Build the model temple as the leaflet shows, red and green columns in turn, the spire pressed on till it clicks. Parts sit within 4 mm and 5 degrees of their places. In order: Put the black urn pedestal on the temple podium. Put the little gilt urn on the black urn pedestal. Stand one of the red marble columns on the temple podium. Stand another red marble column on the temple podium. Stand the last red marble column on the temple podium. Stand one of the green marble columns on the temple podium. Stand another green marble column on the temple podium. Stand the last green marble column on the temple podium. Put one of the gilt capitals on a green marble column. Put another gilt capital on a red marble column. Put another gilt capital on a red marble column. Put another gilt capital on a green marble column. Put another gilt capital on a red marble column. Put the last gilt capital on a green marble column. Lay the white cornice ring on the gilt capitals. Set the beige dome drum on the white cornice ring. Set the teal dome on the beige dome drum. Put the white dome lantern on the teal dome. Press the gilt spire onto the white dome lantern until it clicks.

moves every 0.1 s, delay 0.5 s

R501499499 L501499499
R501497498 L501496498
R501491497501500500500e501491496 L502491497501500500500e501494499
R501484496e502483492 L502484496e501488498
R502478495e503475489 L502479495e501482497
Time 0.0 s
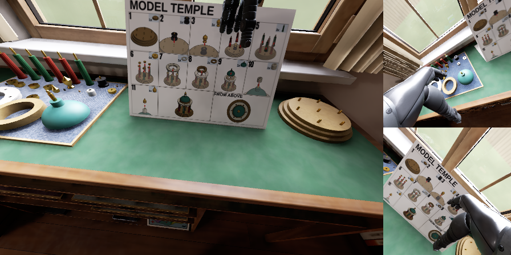C545 R520510325500600500490500600096t515488623i521606624m504606625r487607622l472604602e579512280 L408504285500600500510500400096t515512623i521394624m504394625r487393622l472396602e375516227 E494519

R502476496e503473488 L501477496e502479497
R502474498e501469487 L501474498501500501500e503476497
R501471499501500500500e499467486 L501471499e505474499
R501470500e498467487 L502469499e506474500
R501472499e498470488 L501472499e505475499
R501474499e499471489 L501474500500500500500e504475496
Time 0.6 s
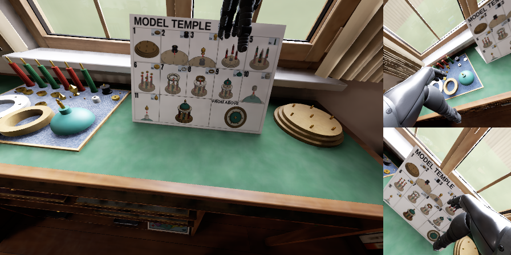C543 R519511328500600501490499600096t515488623i521606624m504606625r487607622l472604602e579513281 L407505288500600501510501400096t515512623i521394624m504394625r487393622l472396602e375519230 E494519

R501475499e498471489 L501475499e504475495
R501477500e498474490 L501476499e504477496
R501479500e498476491 L501479500e503479497
R501479500e498475491 L502478500e503478496
R502477499e498473490 L502476500e504476496
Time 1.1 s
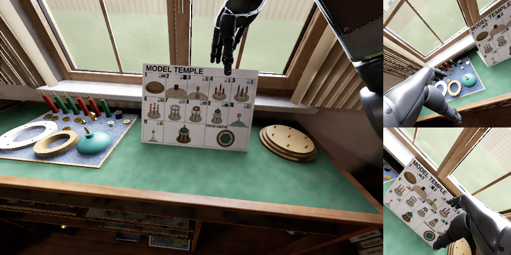C537 R518517340500600502490498599096t515488623i521606624m504606625r487607622l472604602e577516287 L406511299500600502510502401096t515512623i521394624m504394625r487393622l472396602e376526241 E494519

R502478499500500501500e497475491 L501477499e504478497
R502481500e497479493 L501481500e504482498
R501484500e497481494 L501483500e502483499
R500481500e497478493 L501481500500500500500e504481498
R501480499500500500500e496477493 L501479499e504480498
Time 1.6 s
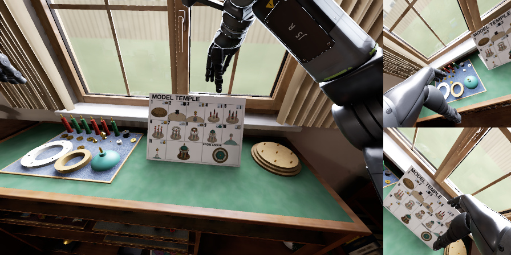C532 R516523352500600502489498599096t515488623i521606624m504606625r487607622l472604602e575520293 L405518310500600502511502401096t515512623i521394624m504394625r487393622l472396602e377531249 E494519

R501481499e496479494 L501481499e504482499
R501480500e496478494 L502479500e505480500
R501478501e495475493 L502477501e505478499
R502479500e496476493 L502478501e504479500
R502482500e496479494 L501481500499500500500e504481501
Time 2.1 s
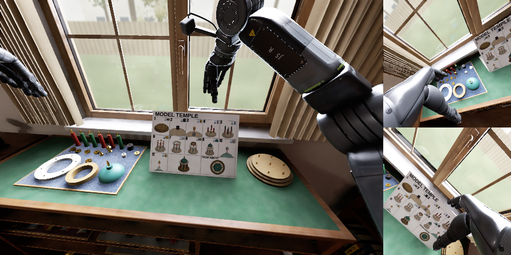C528 R515527360500600501489499599096t515488623i521606624m504606625r487607622l472604602e573522297 L404521319500600501511501401096t515512623i521394624m504394625r487393622l472396602e378534255 E494519

R501483500500500500500e496481496 L501483500e504484501
R501482500e496479495 L501481500e504483501
R501482500e496479495 L501481500e504484502
R502485500500500500500e497482496 L501485500e504488502
R502489500e499485498 L501489500e503491502
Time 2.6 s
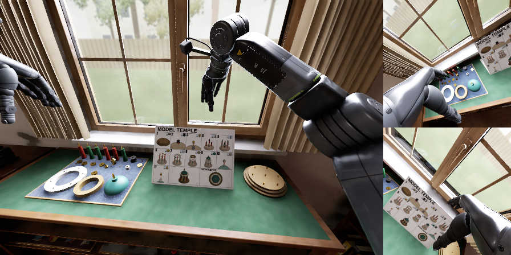C525 R514530368500600501489499599096t515488623i521606624m504606625r487607622l472604602e570523301 L403524327500600501511501401096t515512623i521394624m504394625r487393622l472396602e379538263 E494519

R501495500e500491499 Le501497504
L502498500
hold
hold
R502497498500500500500
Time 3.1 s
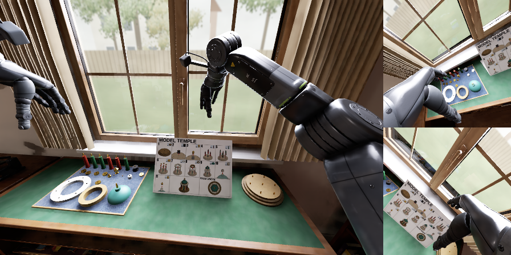C522 R514533374500600500489500599096t515488623i521606624m504606625r487607622l472604602e568524304 L402527333500600500511500401096t515512623i521394624m504394625r487393622l472396602e380541269 E494519

hold
B500500499
B502499493
B505497482
R502499500 B508495469
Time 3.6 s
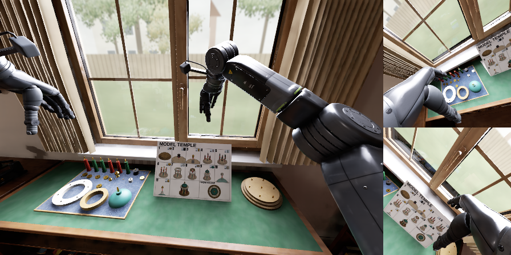C522 R514536376500600500489500599096t515488623i521606624m504606625r487607622l472604602e568525305 L402530335500600500511500401096t515512623i521394624m504394625r487393622l472396602e381544271 E494519

B510493458
B513491447
B515490439
B517489431
B517488426
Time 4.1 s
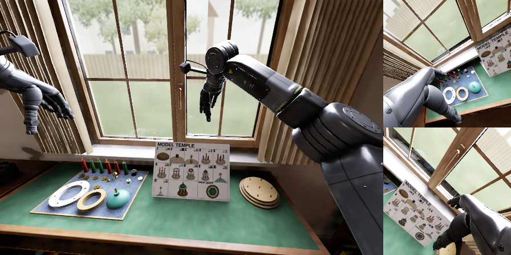C521 R514535376501600500489500599096t515488623i521606624m504606625r487607622l472604602e569525306 L402530335500600501511501401096t515512623i521394624m504394625r487393622l472396602e381544271 E494519

B518487422
B519486420
B520486419
B520486420
B519487422
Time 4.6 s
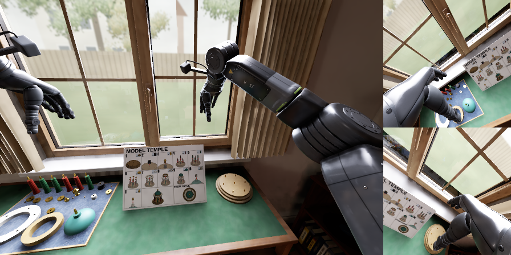C522 R514536376500600500489500599096t515488623i521606624m504606625r487607622l472604602e569525305 L402530335500600500511500401096t515512623i521394624m504394625r487393622l472396602e381543271 E494519

B517488428
B515489436
L500498496500500500500 B514490443
B512492452
B509494463
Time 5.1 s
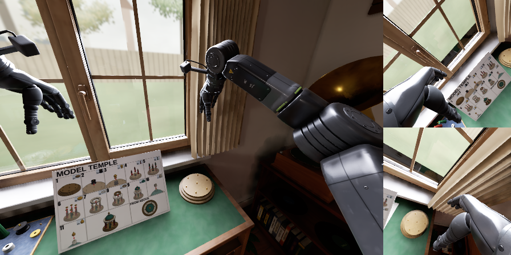C522 R514536376500600500489500599096t515488623i521606624m504606625r487607622l472604602e569525305 L402530335500600500511500401096t515512623i521394624m504394625r487393622l472396602e381543271 E494519

B506496475
B503498487
hold
hold
hold
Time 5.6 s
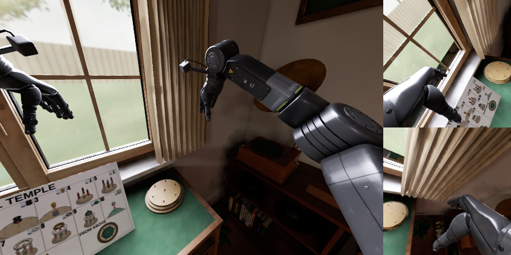C522 R514536376500600500489500599096t515488623i521606624m504606625r487607622l472604602e568525305 L402530334500600500511500401096t515512623i521394624m504394625r487393622l472396602e380543270 E494519

hold
hold
hold
L502498499
hold
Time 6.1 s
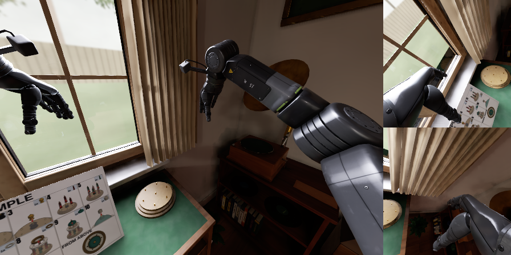C522 R514535376500600500489500599096t515488623i521606624m504606625r487607622l472604602e568525305 L402530334500600500511500401096t515512623i521394624m504394625r487393622l472396602e381543271 E494519

hold
hold
E503501
E519507
E547517
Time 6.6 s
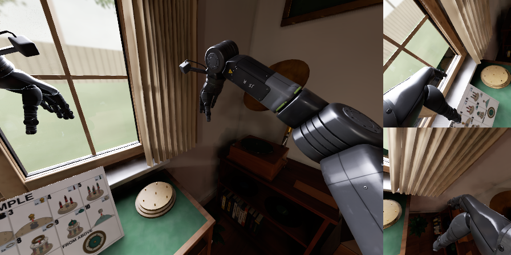C522 R514536376500600500489500599096t515488623i521606624m504606625r487607622l472604602e568525305 L402530335500600500511500401096t515512623i521394624m504394625r487393622l472396602e381543271 E494519

E581530
E613542
E635550
E645554
E639551
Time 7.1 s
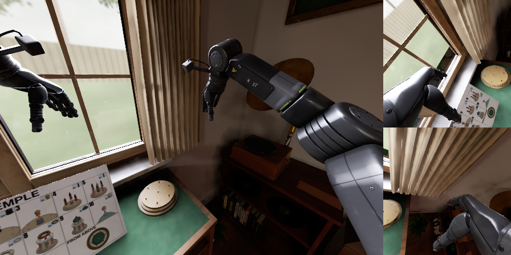C522 R519535375500600500493500600096t515488623i521606624m504606625r487607622l472604602e571525303 L406529338500600500507500400096t515512623i521394624m504394625r487393622l472396602e382543275 E496519

E621545
E590533
E554520
hold
hold
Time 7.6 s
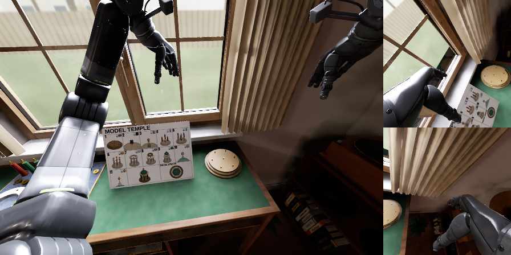C535 R602530338500600500552500586096t515488623i521606624m504606625r487607622l472604602e602520248 L488524373500600500448500415096t515512623i521394624m504394625r487393622l472396602e432538335 E531533

hold
hold
hold
hold
hold
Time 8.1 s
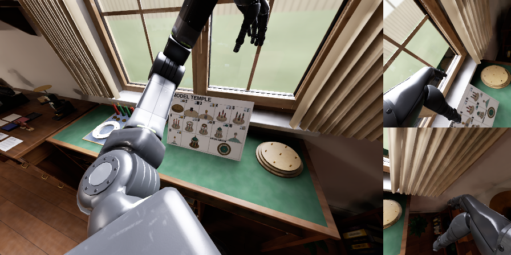C542 R636527292500600500580500560096t515488623i521606624m504606625r487607622l472604602e602517209 L544521367500600500420500440096t515512623i521394624m504394625r487393622l472396602e478535353 E553541

Lr500503501
Li501500500m501500500r500525500l501510505
Li502500500m502500500r501555484l504540505
Lr502559458l507562484
Li502500500r502539446l506552457
Lr501513462l503525456
Ll500503472
Lr501500496l500500493
R500501498 L497500499t500497501i500506501m500503500l501499496
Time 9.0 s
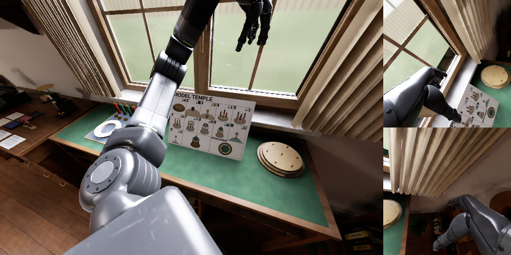C542 R636527291500600500581500559096t515488623i521606624m504606625r487607622l472604602e602517209 L545521367500600500419500441096t515512623i522395624m505394625r488435615l474422610e479535354 E554541

R502509496503500502500 L488506500500499500500t500491501i500512501m500509500e483503503
R504517494506501505500 L477513502501498501500t500489501i500514501m500512500r500500499e465505504
R505522492508501506500 L464520504501497501500t500488500i500512500m500512500e448507503
R505526492508501506500 L455527506501497501500t500489500i500511500m500512500e440513500
R506526492508500506500 L451529507501497501500t500488500i500511500m500512500e441519497
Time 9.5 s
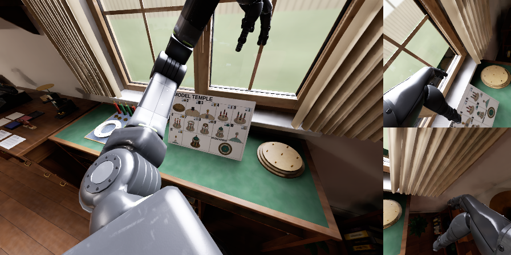C542 R636527291500600500581500559096t515488623i521606624m504606625r487607622l472604602e602517209 L545521367500600500419500441096t515512623i524395624m506394625r490460567l478462562e479535354 E554541

R506525493509500507500 L450530507501497501500t500493500i500504500m500512500e444521493
R507525492509501507500 L450529507501497501500t500495500i500504500m500505500
R507527492508501507500 L450530507501497501500t500496500m500504500
R506526492508501506500 L451529507501497502500t500496500
R506527492509501507500 L450530507501496502500t500496500i500502500m500503500
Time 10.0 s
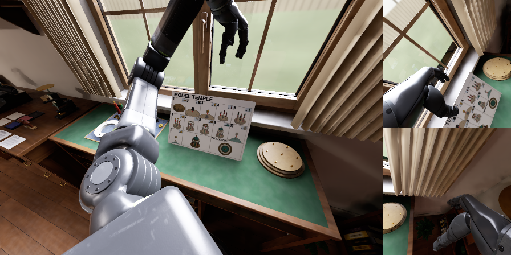C542 R638538289492599511581500558096t515488623i521606624m504606625r487607622l472604602e608524201 L529531370499600502422500438068t515496624i524415626m506411625r490460566l479461560e459538355 E554541

R506526492509501507500 L451529507501496501500t500489499i499506499m500506499r500500498l500500498
R507527492509500507500 L451530507501496501500t500498500i500501500m500501500r499500500l500501500
R506526493508500506500 L451530508501497502500t500501500i500498500m500498500
R507527493508501506500 L452531510501497502500r500500501l500500501
R506526493508501506500 L453531513501497501500
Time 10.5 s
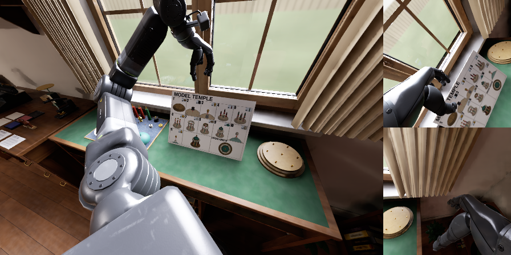C542 R641551287482595525582501557096t515488623i521606624m504606625r487607622l472604602e613536191 L504547375496600504425500433052t515487624i524420626m506420625r490460566l479461560e431548348 E554541

R507527492509501507500 L454531515501496501500
R507527493509501507500 L455531517501496501500
R507528493508501506500 L457532519501496501500
R507527493508500506500 L459533523502497501500e489505481
R507528493509500507500 L460533527502497502500e492506486
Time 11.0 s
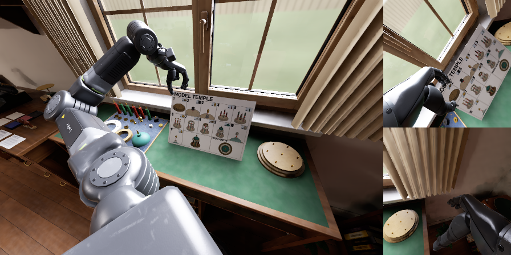C542 R644565285472588539582502557096t515488623i521606624m504606625r487607622l472604602e615549182 L479564380494600505430499429049t515485624i524421625m506421625r490460566l479461560e406552329 E554541

R507528494509501507500 L463533530502496502500e498505496
R507529493508501507500 L466533533501496502500
R507527494508501506500 L471531536502496501500
R507527494508501506500 L474532539502497501500
R506524494507501506500 L476533541502497502500
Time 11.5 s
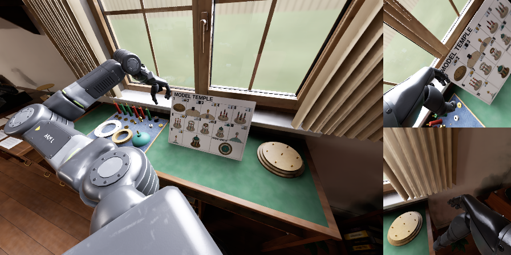C542 R647579282463577551583503556096t515488623i521606624m504606625r487607622l472604602e615560174 L457581391492599506434500425050t515485624i524420625m506421625r490460566l479461560e396553314 E554541

R505518495506500505500 L478534540502497502500
R503511497 L480537536502497501500
R502504499502500501500 L483542531
L488547524501499501500
L493547516
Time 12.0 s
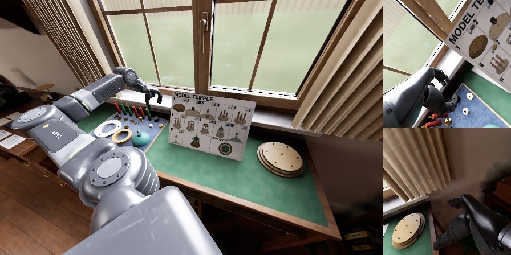C542 R650592280455564562583504556096t515488623i521606624m504606625r487607622l472604602e612570169 L440598409489599508439500421050t515485624i524420625m506421625r490460566l479461560e397555316 E554541

Re500500500 L497538507501499500500e511507512
L500525502e507507507
L501512500
R500500499 Lm500499500
hold
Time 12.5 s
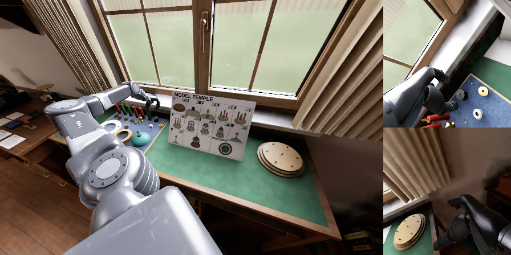C542 R651596279453560565583504556096t515488623i521606624m504606625r487607622l472604602e611575168 L431620425487599508442499419050t515485624i524420625m506421625r490460566l479461560e405556327 E554541

L502499500
Lm500498500
hold
hold
R502500499 Lm500497500
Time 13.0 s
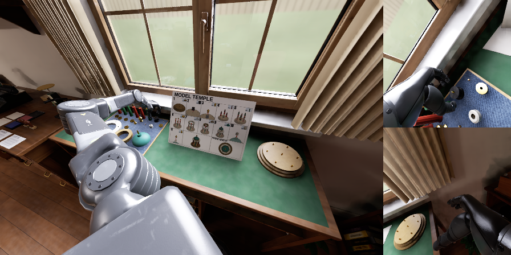C542 R650596279453560565583504556096t515488623i521606624m504606625r487607622l472604602e611575168 L430630426488599509442501418049t515485624i524420625m506422625r490460566l479461560e408559331 E554541

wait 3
Lm500497500
hold
hold
L504507500t500495500i500505500m500504500
L505516500m500505500
L504519501t500495500i500505500
L502515500t500496500i500505500m500505500
L501508499t500496500i500505500m500505500
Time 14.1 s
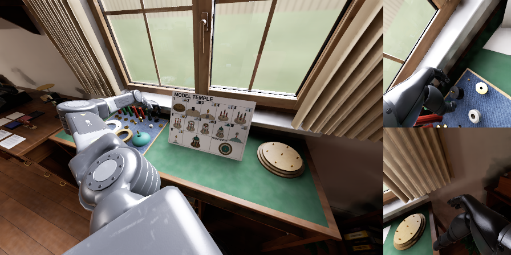C542 R651596279453560565583504556096t515488623i521606624m504606625r487607622l472604602e611575168 L430630426488599510442501418050t515485624i524420625m506421625r490460566l479461560e408559331 E554541

Li500505500m500505500
Lt500496500i500505500m500505500
Lt500496500i500505500m500505500
Lt500496500i500505500m500505500
Lt500501500i500505500m500505500
